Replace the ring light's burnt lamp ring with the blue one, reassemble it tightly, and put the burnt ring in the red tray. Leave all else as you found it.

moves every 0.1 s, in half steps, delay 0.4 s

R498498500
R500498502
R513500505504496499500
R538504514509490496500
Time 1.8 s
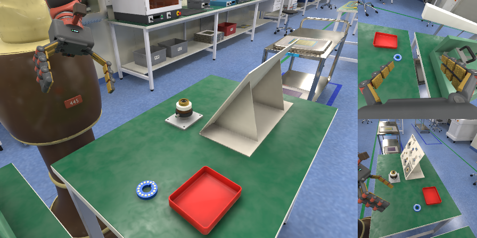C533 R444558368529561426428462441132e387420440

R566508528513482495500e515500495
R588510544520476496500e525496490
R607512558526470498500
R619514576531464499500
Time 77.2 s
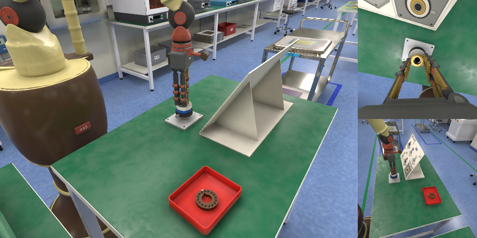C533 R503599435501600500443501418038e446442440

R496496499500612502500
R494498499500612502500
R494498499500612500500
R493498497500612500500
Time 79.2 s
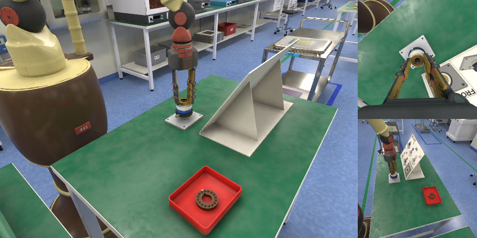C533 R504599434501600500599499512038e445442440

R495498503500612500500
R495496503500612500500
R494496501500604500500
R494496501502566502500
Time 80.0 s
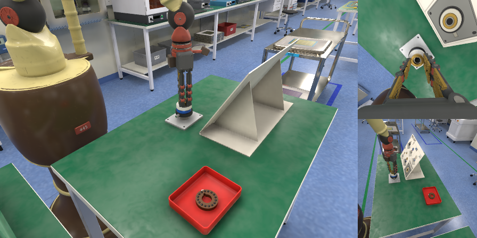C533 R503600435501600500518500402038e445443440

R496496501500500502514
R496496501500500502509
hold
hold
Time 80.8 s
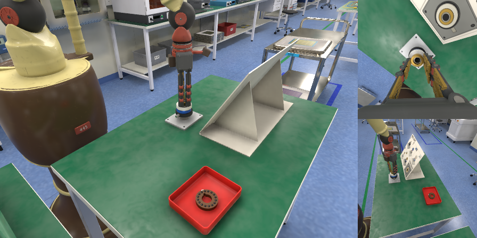C533 R503600435501600500516500401040e445443440

R498496498500412498500
R498496500500390498500
R498496500500386500500
R498496500500386500500
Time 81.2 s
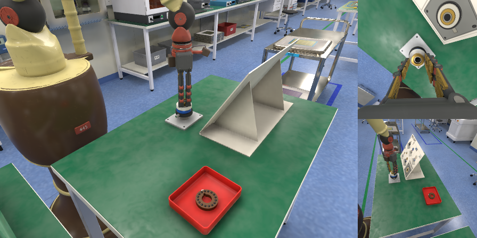C533 R503600435501600501538500407047e445443440

R498496498500386500500
R498496498500386500500
R498496500500386500500
R496496501500388500500
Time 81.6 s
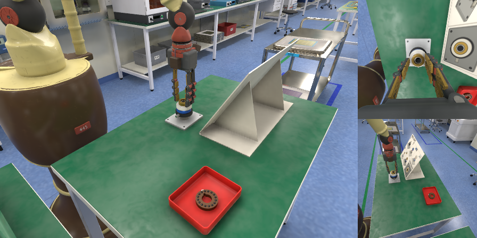C533 R503600435501600500594499466047e445443440

R496496501500388500500
R498496498500386500500
R498496498500386500500
R498496498500386500500
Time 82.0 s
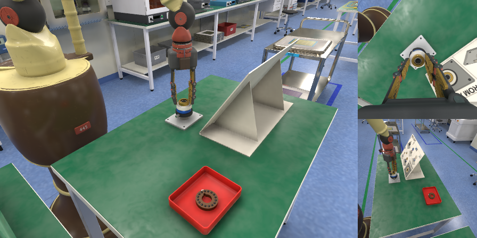C533 R503600435501600500593500537047e445443440

R498496500500386500500
R496496501500388500500
R496496501500388500500
R498496498500386500500
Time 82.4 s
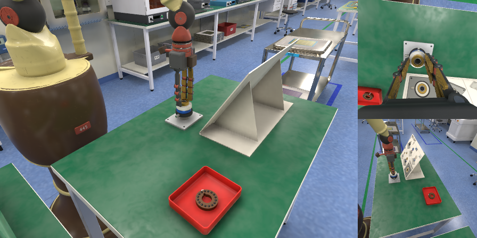C533 R503599435501600500524500597047e445443440

R498496498500386500500
R498496498500386500500
R498496500500386500500
R498496500500388500500
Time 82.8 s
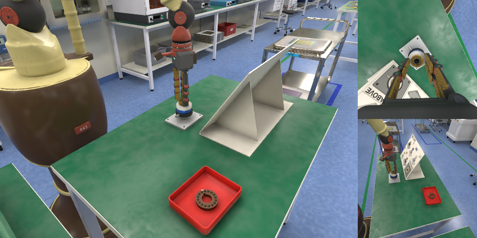C533 R503599435501600500453501589047e444443440

R498496500500396500500
R498496500500432500500
hold
hold
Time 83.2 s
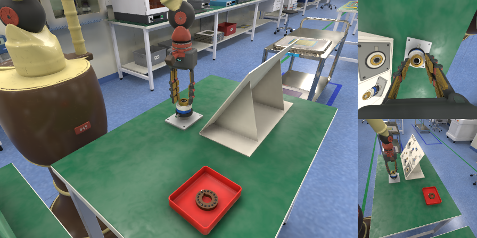C533 R503599435501600500401501515047e444443440

R498496498502500498480
hold
R496496499500502500500
hold
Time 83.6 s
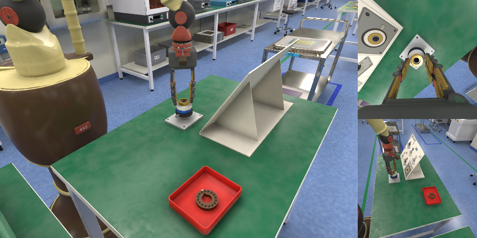C533 R503599435501600500400501495047e444443440

hold
hold
hold
hold
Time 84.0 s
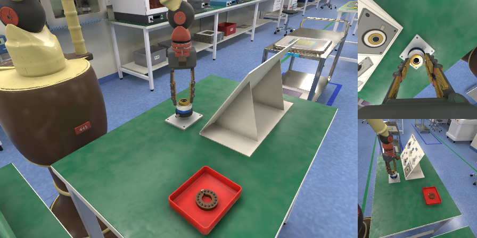C533 R503599435501600500400501495043e444443440

hold
hold
R494498501500506502500
R494498501500546502500
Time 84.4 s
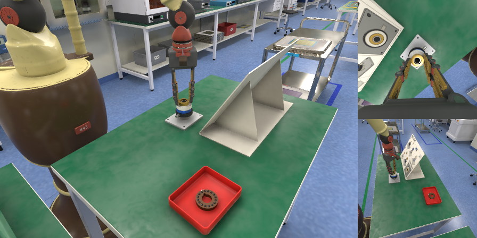C533 R504599435501600500400501495038e444443440

R494498499500588500500
R492498500500610500500
R492498500500614502500
R492498500500616502500
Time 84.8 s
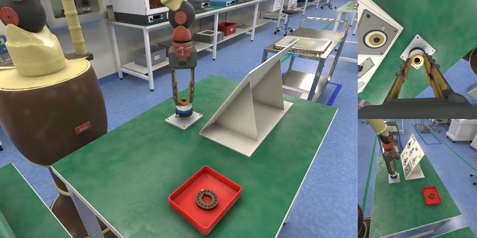C533 R504599435501600500400501509038e444443440

R492498500500616502500
R492498502500614500500
R492498500500614502500
R492498500500616502500
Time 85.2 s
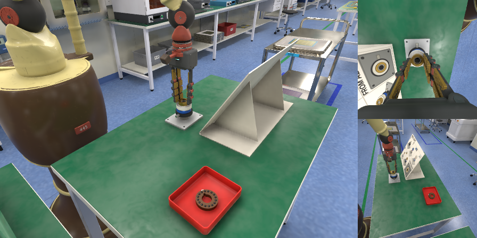C533 R504599435501600500447501585038e444443440

R492500500500616502500
R492500502500614500500
R492498502500614500500
R494498501500614502500
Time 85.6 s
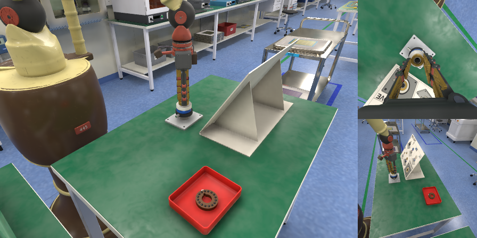C533 R504599435501600500517500599038e444443440

R494498501502616502500
R494500499500616500500
R492498502500614500500
R494498501500614500500
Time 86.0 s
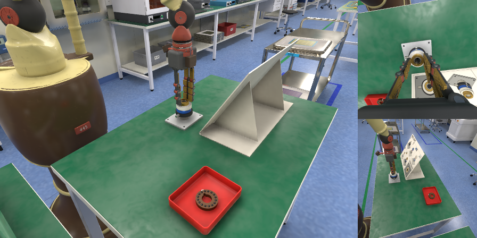C533 R504599435501600500589500545038e444443440

R494498501500614502500
R494498501500614502500
R494500499500614500500
R494500499500614500500
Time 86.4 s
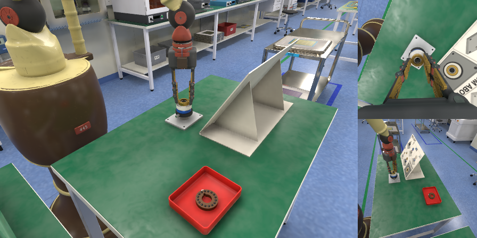C533 R503599435501600500593499464038e443443440

R494500499500608500500
R494500501500568502500
R494500501500526500500
hold
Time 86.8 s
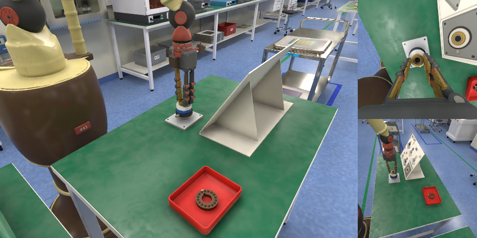C533 R503599435501600500536500407038e443443440

hold
R498496500500500500500
hold
hold
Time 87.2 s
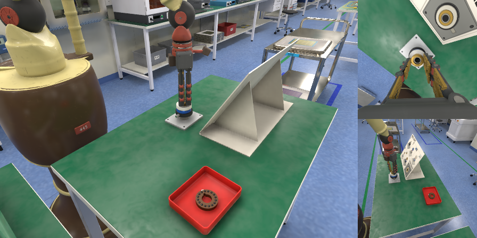C533 R503599435502600500516499401038e443443440

hold
R496496499500500500514
R496496499500500500509
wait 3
R498496500
R500496500500496500500
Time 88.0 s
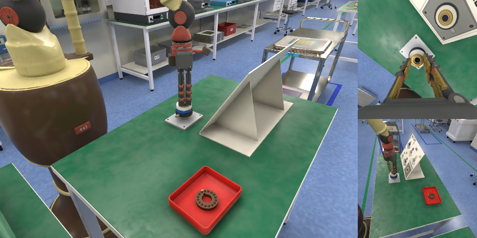C533 R503599435501600500516499401038e443443440

R498498500500466500500
R496500499502426502500
R494498499502400502500
R496496499500390500500
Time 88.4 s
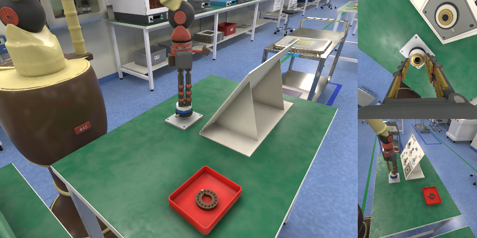C533 R503599435501600500517499401047e443444440

R496496501500388498500
R496498501500386500500
R498498500500386500500
R498496498500386500500
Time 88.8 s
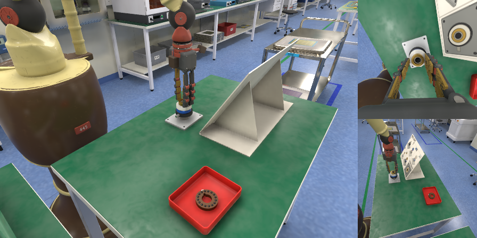C533 R503599435501600500580499440047e443444440

R496496499500386500500
R496496499500388500500
R496498501500388500500
R498498500500386500500
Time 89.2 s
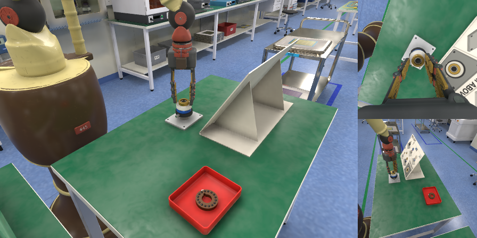C533 R503599435501600500600499509047e443444440

R498496500500386500500
R498496498500386500500
R498496498500386500500
R498496498500388500500
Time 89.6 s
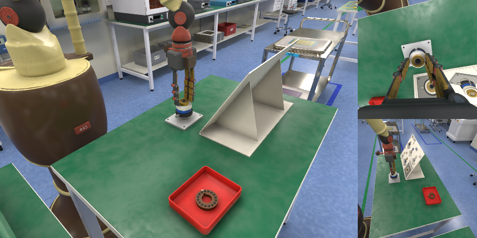C533 R503599435501600500560500580047e443444440

R498496500500388500500
R498498500500386500500
R498498500500386500500
R498496498500386500500
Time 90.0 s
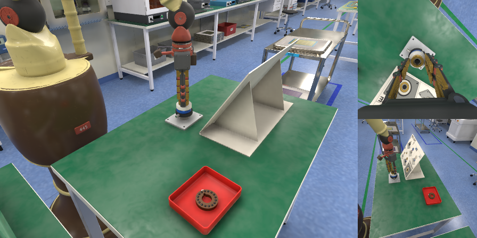C533 R503599435501600500481500598047e443444440

R496496499500386500500
R496496501500388500500
R498496500500416500500
R498496500500460500500
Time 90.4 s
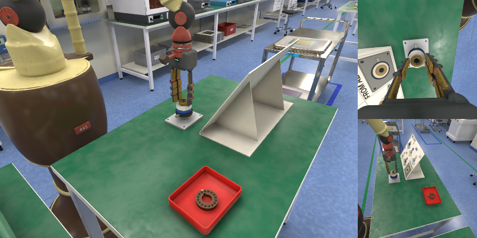C533 R503599435501600500414501552047e443444440

hold
R496498499500500500480
R498496498
hold
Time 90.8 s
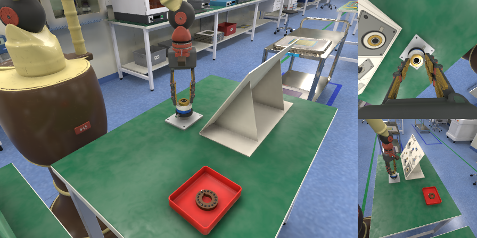C533 R503599435501600500400501495047e443444440

R498496500
hold
hold
hold
hold
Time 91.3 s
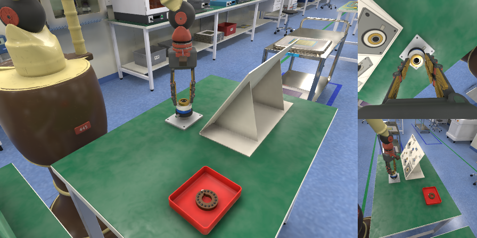C533 R503599435500600500400500495044e443444440

hold
R492498500500530500500
R492498500500574500500
R492498500500604500500
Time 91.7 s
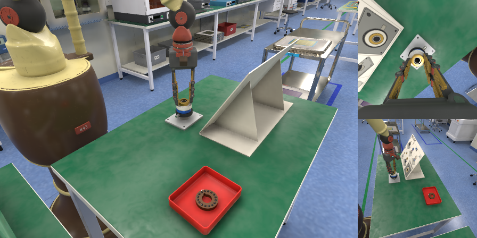C533 R504599435501600500400501495038e443444440

R492498500500614502500
R492498500500616502500
R492498500500614502500
R492498500500614502500
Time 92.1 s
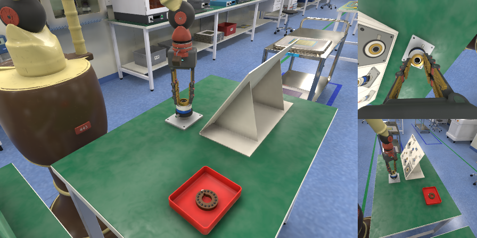C533 R504599435502600499408502539038e442444440

R492498500500616500500
R492498500500616500500
R492498502500614502500
R492498502502614502500
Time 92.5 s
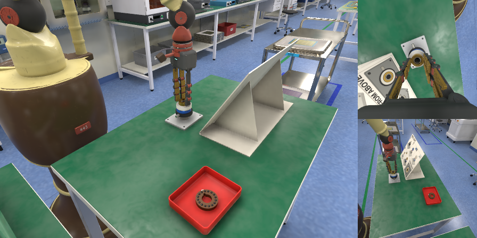C533 R504599435501600500467501594038e442444440

R492500502502614502500
R492498502500616500500
R492498502500616502500
R492498502500616502500
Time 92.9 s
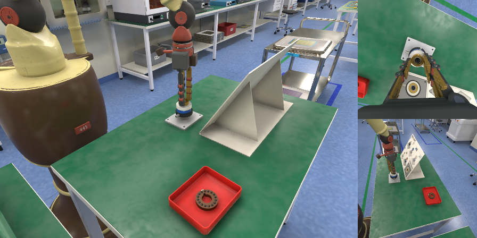C533 R504599435501600500548500588038e442444440

R492500502500614502500
R492500502500614500500
R494500501500616500500
R494500501500616500500
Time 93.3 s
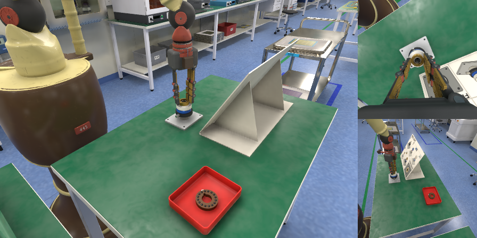C533 R504599435501600500597499523038e442444440

R494500501500614502500
R494500501502614502500
R494500499502616500500
R494500499500586500500
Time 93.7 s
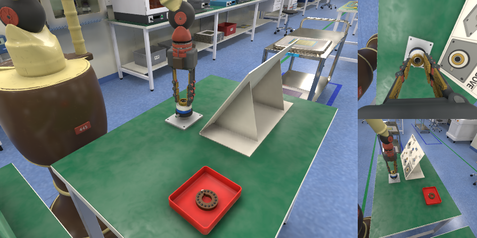C533 R503599435501600500582499443038e442445440

R494500501500542500500
hold
hold
R494500499500500502515
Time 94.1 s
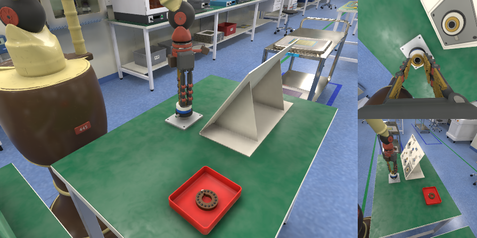C533 R503599435502600500521500402038e442445440

R494500499500500502509
hold
hold
hold
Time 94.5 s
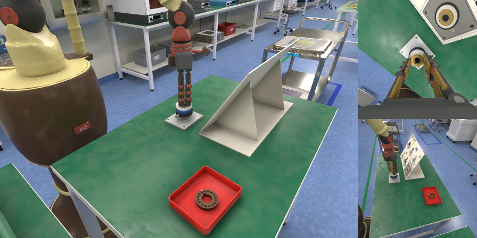C533 R503599435501600500516500401038e442445440

R498496500
hold
R498496500500470500500
R498496498500426500500
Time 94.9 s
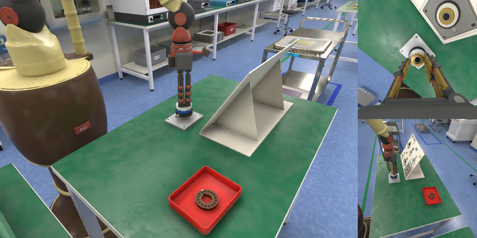C533 R503600435501600500516500401047e442445440

R498496498500396500500
R498496500502388500500
R498496500502386500500
R498496498500386500500
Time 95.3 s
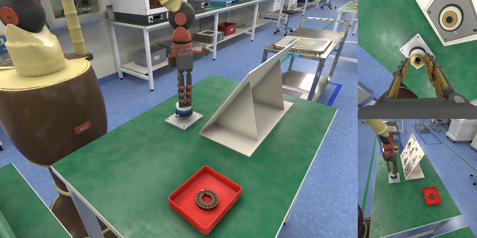C533 R503600435500600500540500408047e442445440

R498496498500386498500
R498496500500386500500
R496496501500388500500
R498498500500388500500
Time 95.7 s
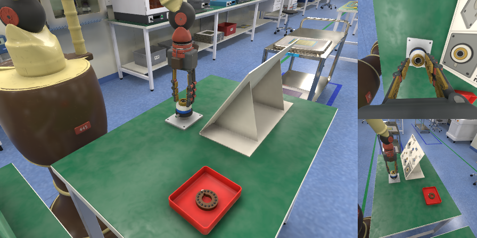C533 R503600435500600500595500468047e442445440

R498498498502386500500
R498496498500386500500
R496496499500386500500
R496496501500386500500
